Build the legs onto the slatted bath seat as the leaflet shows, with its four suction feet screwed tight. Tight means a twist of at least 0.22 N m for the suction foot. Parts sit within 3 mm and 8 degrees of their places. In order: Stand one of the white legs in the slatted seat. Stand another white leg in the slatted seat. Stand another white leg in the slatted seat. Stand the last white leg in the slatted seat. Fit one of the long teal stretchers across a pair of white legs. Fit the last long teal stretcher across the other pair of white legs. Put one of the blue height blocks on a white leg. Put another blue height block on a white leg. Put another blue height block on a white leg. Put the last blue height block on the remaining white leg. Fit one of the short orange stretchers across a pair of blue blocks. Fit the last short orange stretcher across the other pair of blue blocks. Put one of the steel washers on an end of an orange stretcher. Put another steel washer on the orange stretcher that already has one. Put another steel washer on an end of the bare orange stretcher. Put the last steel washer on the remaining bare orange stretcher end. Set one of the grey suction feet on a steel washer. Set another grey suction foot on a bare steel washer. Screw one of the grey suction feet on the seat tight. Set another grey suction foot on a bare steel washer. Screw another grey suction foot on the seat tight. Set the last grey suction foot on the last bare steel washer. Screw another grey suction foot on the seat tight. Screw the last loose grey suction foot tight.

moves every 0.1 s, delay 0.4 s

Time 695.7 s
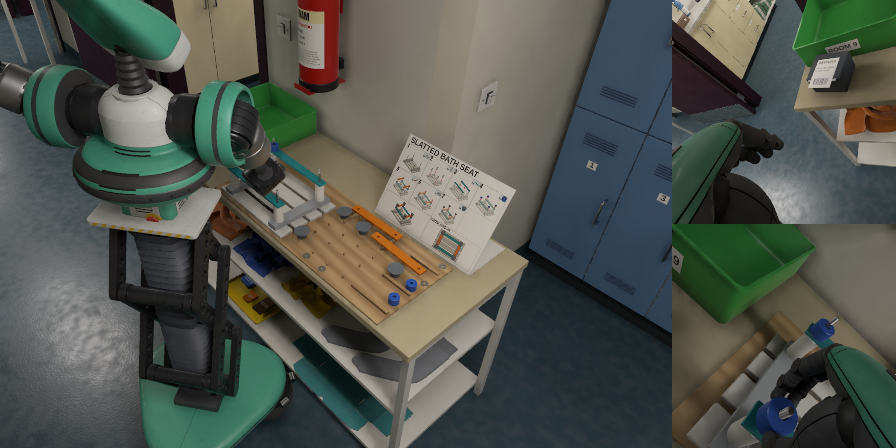C541 R413769647496600502562500579026t515527624i524568626m506568625r490543556l478542551e452722559 L310724625499600499483499402096t515512623i521394624m504394625r487393622l472396602e271626543

Rt500502500i500498500m500499500
Rt500499500i500501500m500501500
Rt500499500i499502500m500502500
Rt500499500i500503500m500502500
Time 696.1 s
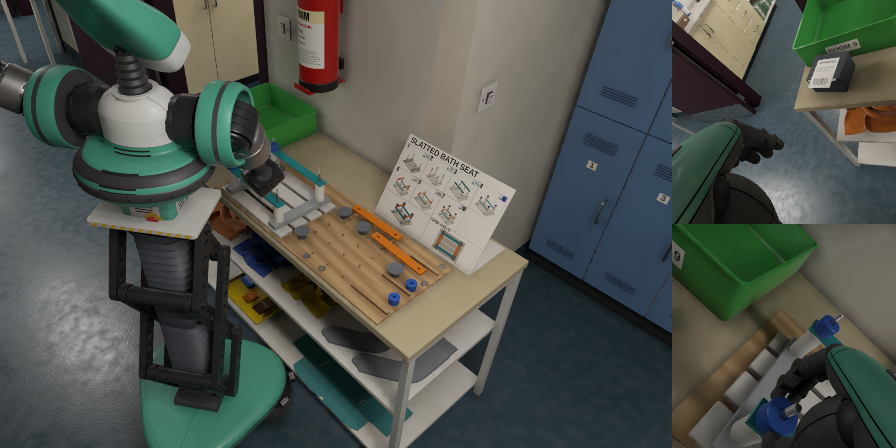C541 R413771647496600502562500579026t515527624i524568626m506568625r490543556l478542551e452722559 L310724625499600499483499402096t515512623i521394624m504394625r487393622l472396602e271626543

Rt500498500i500503500m500503500
Rt500495500i500506500m500505500r500499501l500499501
Rt500494500r500497503
Rm500503500r500498506l500499504
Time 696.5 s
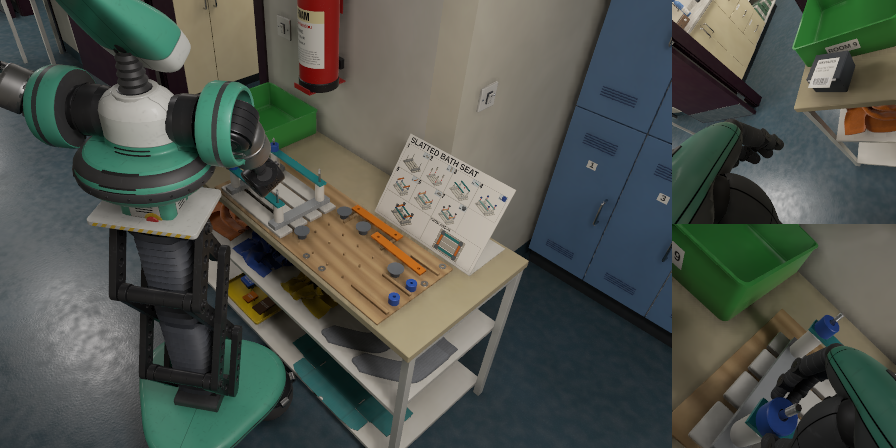C541 R413771647496600502562500579030t515525625i524570626m506570625r490543556l478542551e452722558 L310724625499600499483499402096t515512623i521394624m504394625r487393622l472396602e271626543

Rr500499504l501497505
Rr500500503l501499506
Rr500500502
Rr500500502l500501503
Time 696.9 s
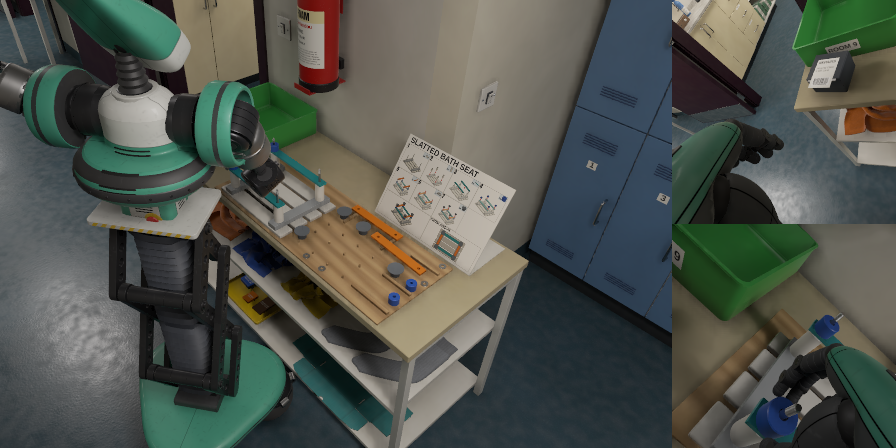C541 R413771647496600502562500579041t515519625i524575626m506575625r490540559l478541552e452722558 L310724625499600499483499402096t515512623i521394624m504394625r487393622l472396602e271626543

Rr500500502l500500502
R501498499t500499500i500501500m500501500r500500502
R506492496500502500500r500500502
R515486492500504500500r500500502
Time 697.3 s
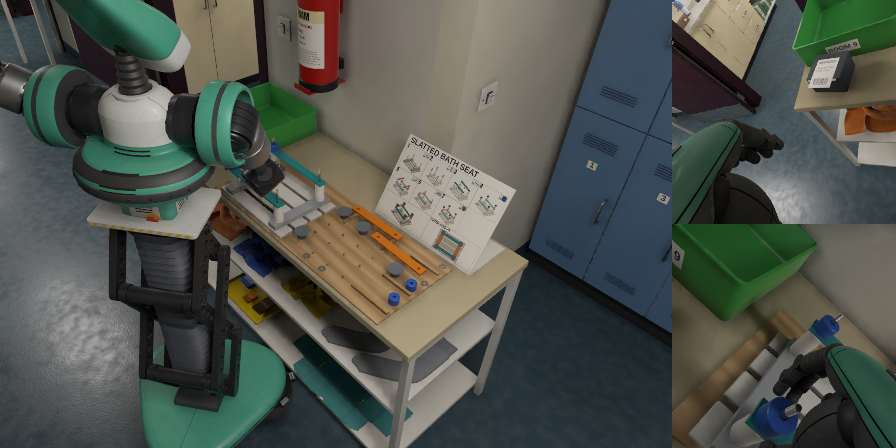C541 R413771647496600502562500579042t515518625i524575626m506575625r490540563l478540559e452722558 L310724625499600499483499402096t515512623i521394624m504394625r487393622l472396602e271626543

R530487484500508500500e522503488
R544493477499511500500e530504480
R552496473499513500500e532505475
R554497471499513500500e531504472
R553497471499513499500e531502471
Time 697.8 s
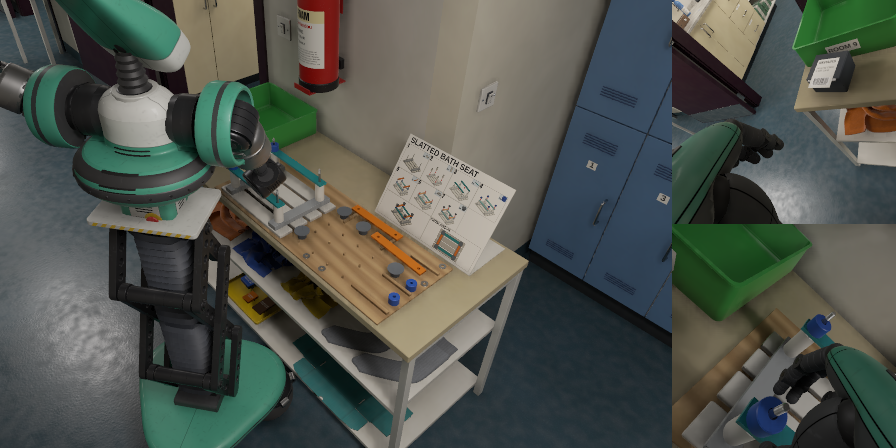C541 R417768645496600503565500576043t515518625i524576626m506576625r490540566l478539559e457723556 L310724625499600499483499402096t515512623i521394624m504394625r487393622l472396602e271626543

R552497470499513499500e529499471
R551497469499513499500e528497470
R551497467499513500500e528495468
R549497465499513500500e527493467
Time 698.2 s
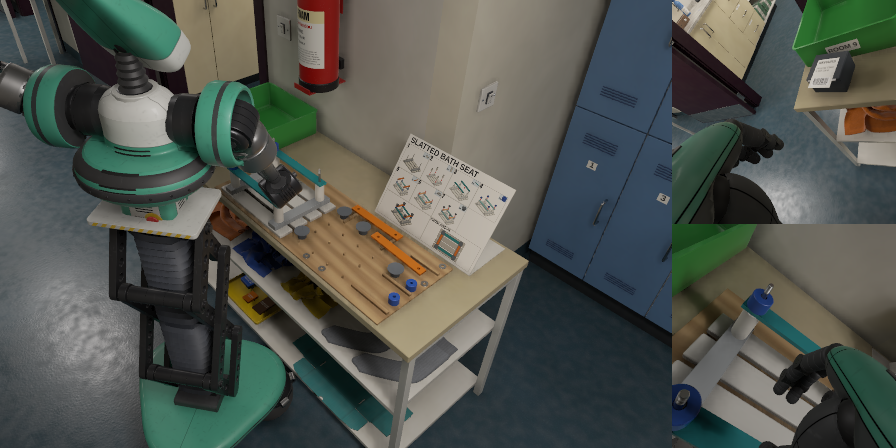C541 R435766635496600503576501565044t515518625i524576626m506576625r490540566l478539559e466725547 L311724625499600499483499402096t515512623i521394624m504394625r487393622l472396602e271626543

R548497464499513499500
R547496463499512499500
R548496463499512500500
R547497462499512500500
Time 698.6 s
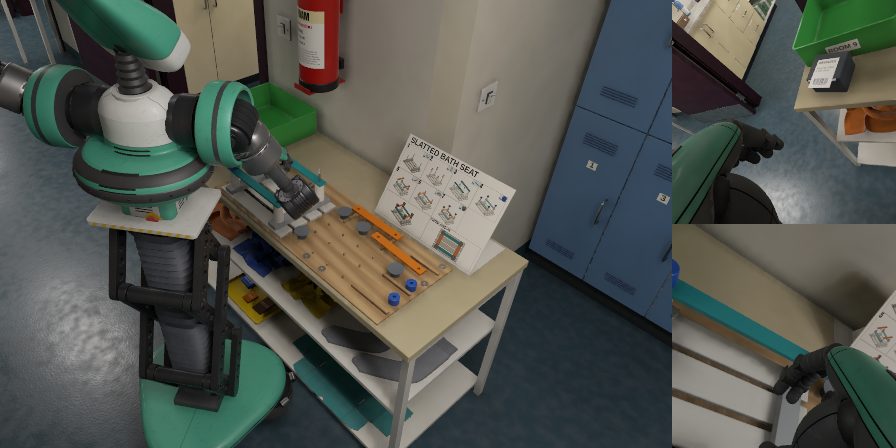C541 R458764621497600503587501549044t515518625i524576626m506576625r490540566l478539559e481723531 L310724625499600499483499402096t515512623i521394624m504394625r487393622l472396602e271626543

R545497461499512499500e522478465
R543497459499512499500e521474464
R542496457499512499500e519471462
R540497455499511499500
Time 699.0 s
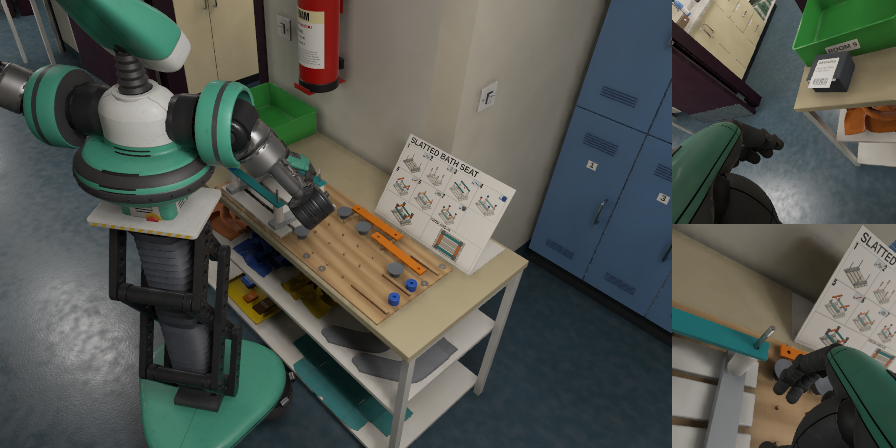C541 R474763607498600502594501535044t515518625i524576626m506576625r490540566l478539559e488719519 L310724625499600499483499402096t515512623i521394624m504394625r487393622l472396602e271626543

R539497455499511499500
R539497455499511500500
R540496454499511500500
R539497453499511499500
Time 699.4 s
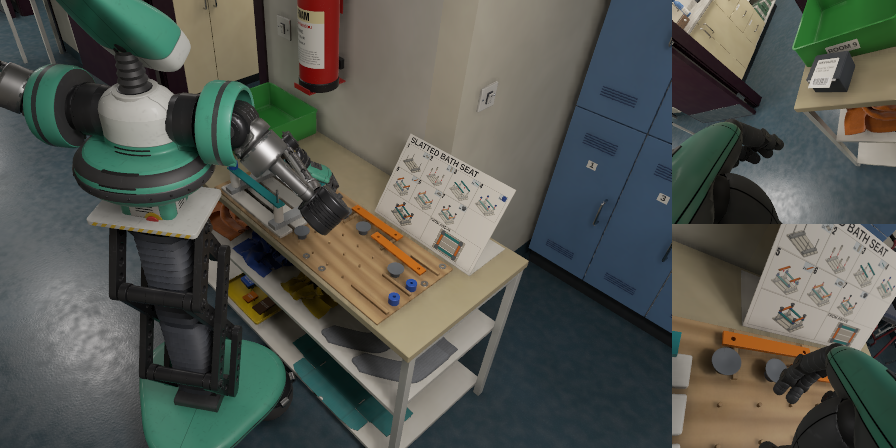C541 R494762588499600502599501517044t515518625i524576626m506576625r490540566l478539559e498705499 L310724625499600499483499402096t515512623i521394624m504394625r487393622l472396602e271626543

R538497453499511499500e476492459
R536497452499511499500e461507461
R535497451499511499500e450517465
R534498450499510499500e446521473
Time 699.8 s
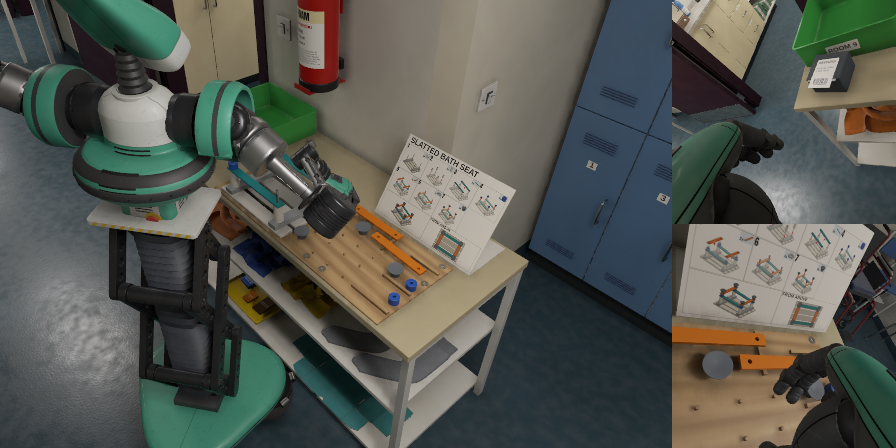C541 R508760572499600502600501504044t515518625i524576626m506576625r490540566l478539559e498697487 L310724625499600499483499402096t515512623i521394624m504394625r487393622l472396602e271626543

R534498450499510499500e448521482
R533498451499510499500e452522492
R533499451499510499500e457524500
R532505452499511499500e468520504
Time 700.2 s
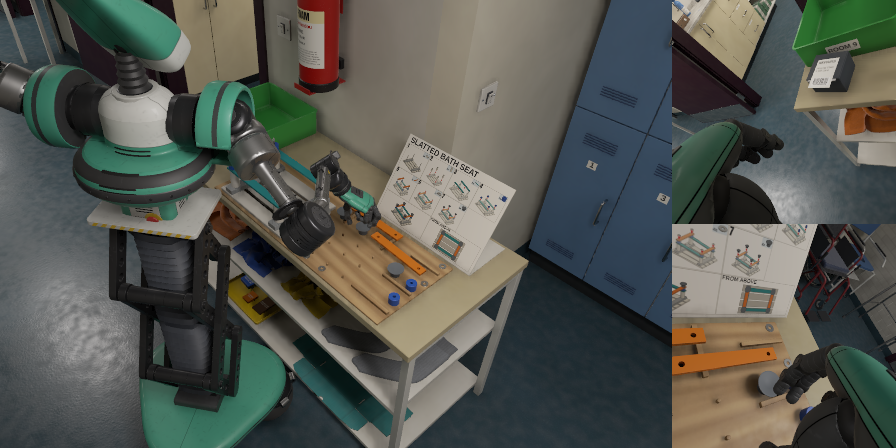C541 R524759550499600501599501487044t515518625i524576626m506576625r490540566l478539559e478699468 L311724625499600499483499401096t515512623i521394624m504394625r487393622l472396602e271626543

R530513454500511499500
R524528464500508500500
R516545476500504500500
R508555489e498511511
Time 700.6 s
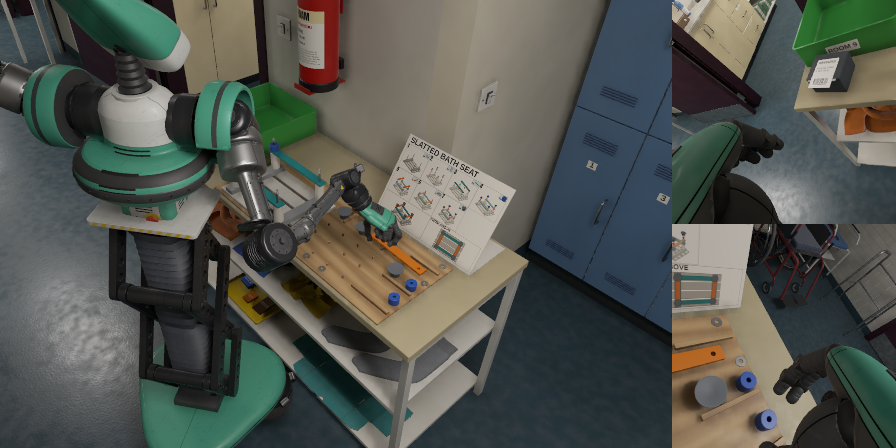C541 R538758529500600500596500474044t515518625i524576626m506576625r490540566l478539559e461708467 L310724625499600499483499401096t515512623i521394624m504394625r487393622l472396602e271626543

R502557497e500513513
R500549502e501512514
R499537503e501511512
R499520502
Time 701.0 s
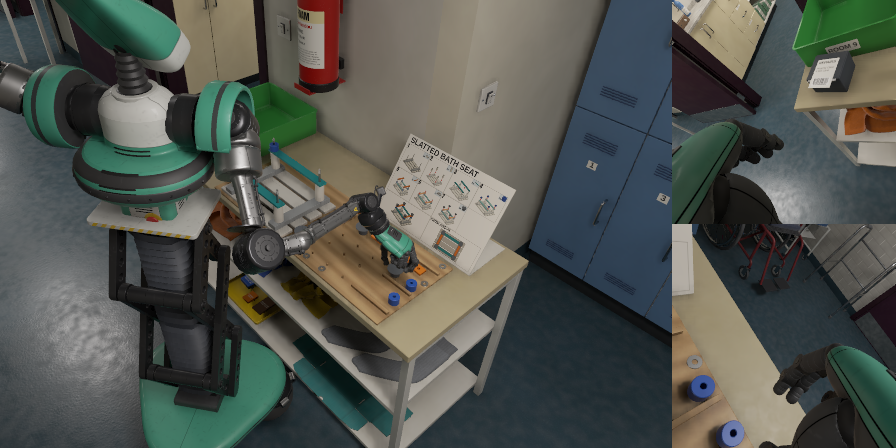C541 R547768516500600500594500465044t515518625i524576626m506576625r490540566l478539559e459710468 L310724625499600499483499402096t515512623i521394624m504394625r487393622l472396602e271626543

hold
hold
hold
R499510502
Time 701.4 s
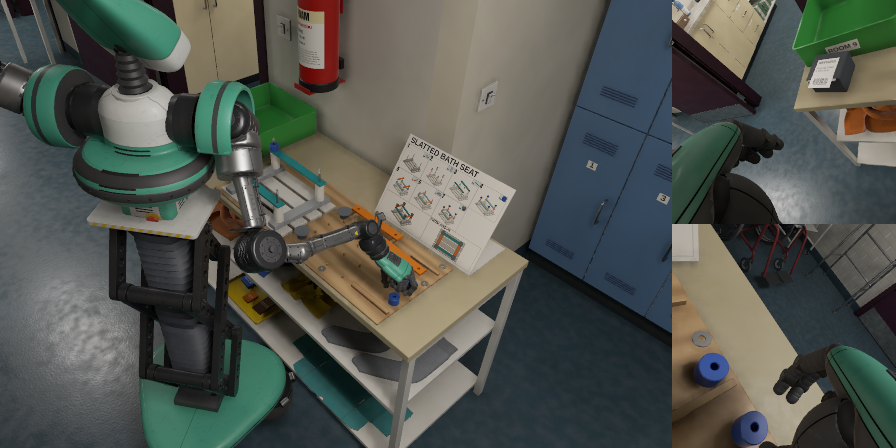C541 R548788515500600500593500464044t515518625i524576626m506576625r490540566l478539559e460714473 L311724625499600499483499402096t515512623i521394624m504394625r487393622l472396602e271626543

R499519503
R499522502
R499518501
R499510500
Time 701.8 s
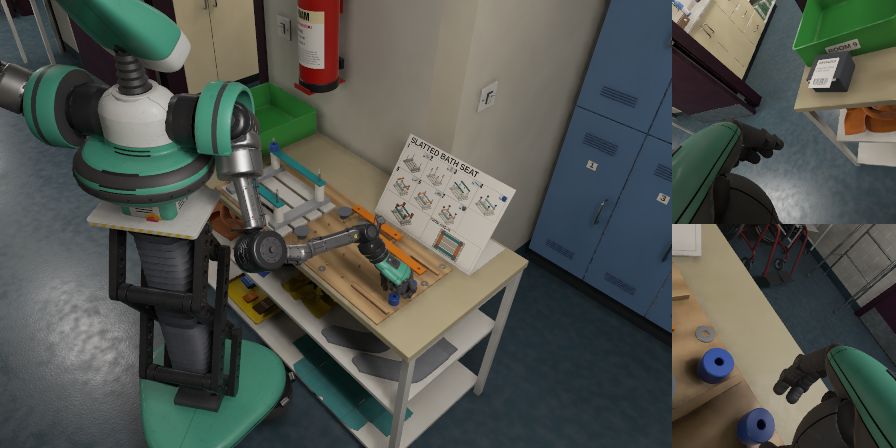C541 R547790515501600500593499464044t515518625i524576626m506576625r490540566l478539559e459715473 L310724625499600499483499402096t515512623i521394624m504394625r487393622l472396602e271626543

R500503500
hold
Rt500503500i500496500m500497500
Rt500509500i500490500m500492500
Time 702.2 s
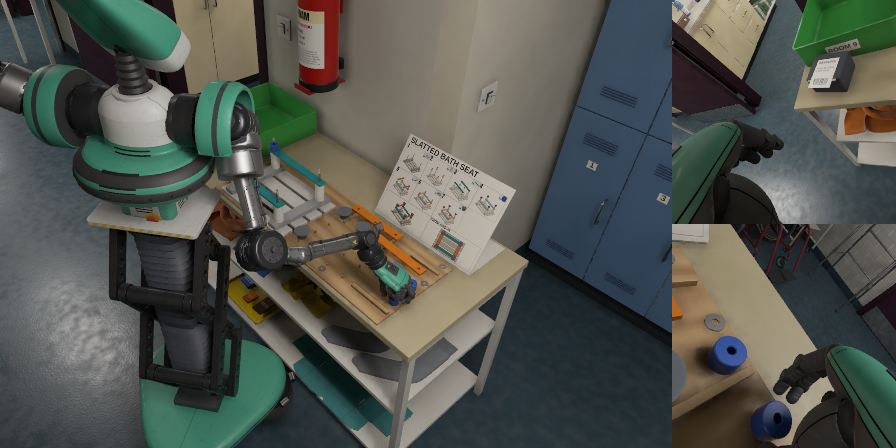C541 R547797516501600500593500464044t515518625i524576626m506576625r490540566l478539559e460718477 L311724625499600499483499402096t515512623i521394624m504394625r487393622l472396602e271626543

Rt500513500i500486500m500488500
Rt500512500i500491500m500488500
Rt500499500i500498499m500498500
Rt501505498i499496498
Rt501510497i499494498m500498498r500500497l501500497
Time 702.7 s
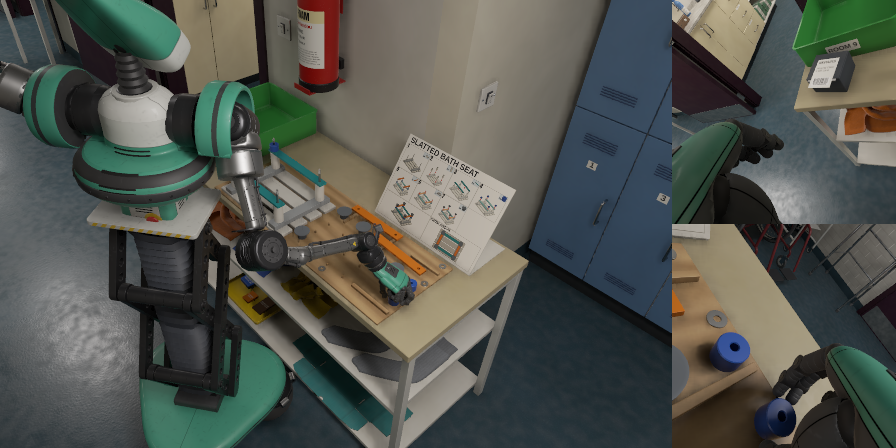C541 R547798516501600500593499464032t515523625i524570626m506571625r490540566l478539559e460718477 L310724625499600499483499402096t515512623i521394624m504394625r487393622l472396602e271626543

Rt501511497
R500499500m500496499r500500497
R500491500r500500497l501500498
R500483500m500496498l501500498
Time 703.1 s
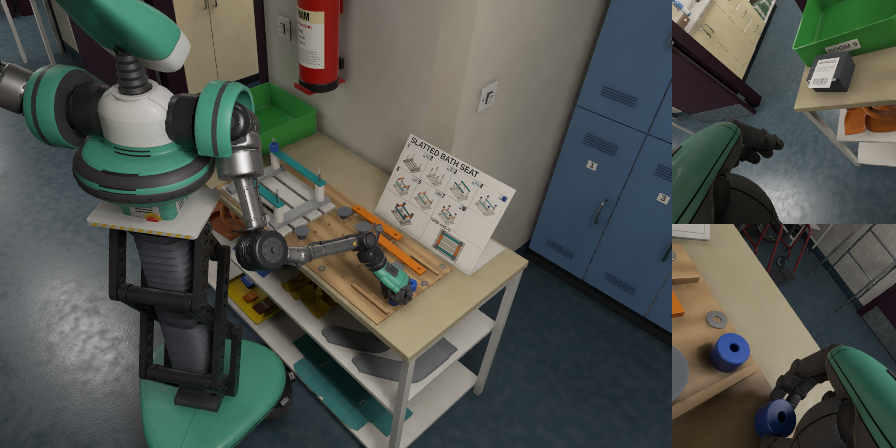C541 R547798516501600500593499464028t515524625i524566626m506567626r490540566l478539559e460718477 L310724625499600499483499402096t515512623i521394624m504394625r487393622l472396602e271626543

R500476500r500500497l500500498
R500476500t502509498r500500497l500500498e502491490
R500483500
Ri499494499r500501498l500501498
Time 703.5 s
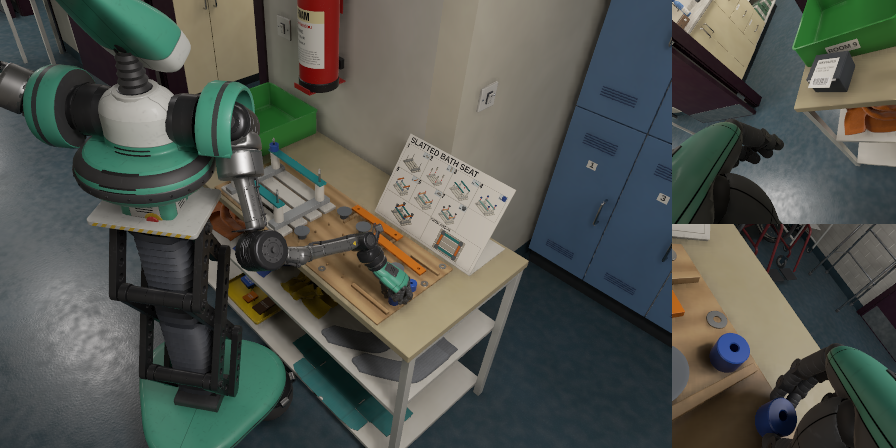C541 R547796516501600500593499464027t514525624i524566626m506567626r490540562l479539556e459717476 L311724625499600499483499402096t515512623i521394624m504394625r487393622l472396602e271626543

hold
hold
R495496511500497500500r500501498l500501499
R489492522500493500500
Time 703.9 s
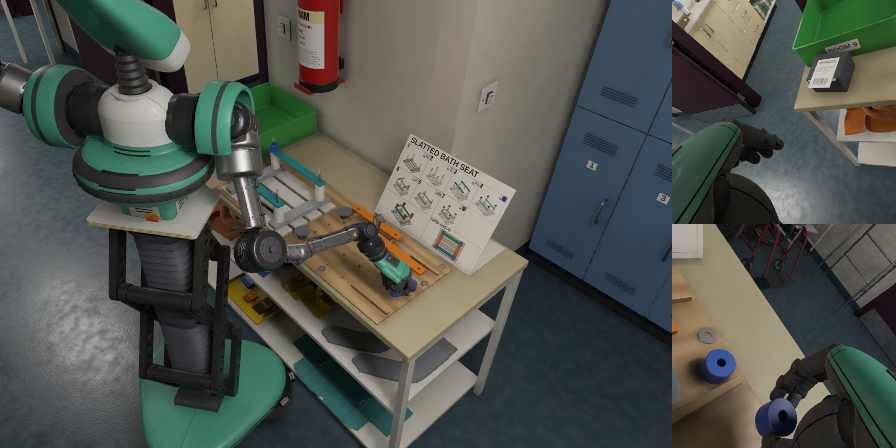C541 R547788516501600500594499465027t515525624i524566626m507567625r490540559l479539554e459715473 L310724625499600499483499402096t515512623i521394624m504394625r487393622l472396602e271626543

R481488536500490500500
R476485545500487501500r499502499l500501499
R474483551500486501500e504502503
R474483551500486501500e508502505
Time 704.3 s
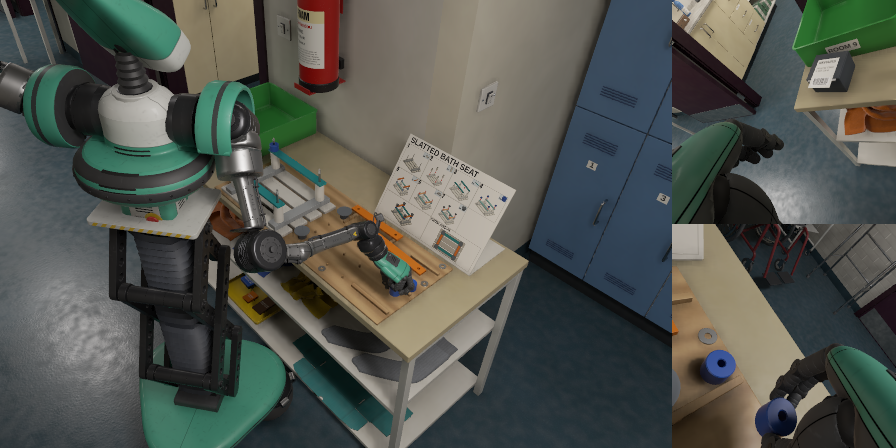C541 R546787519501600500594499467027t515525624i524566626m507567625r490541557l478541552e459715473 L311724625499600499483499402096t515512623i521394624m504394625r487393622l472396602e271626543

R473483551501486500500e509503508
R473483551501485500500
R473483551501485501500
R474483551500486501500
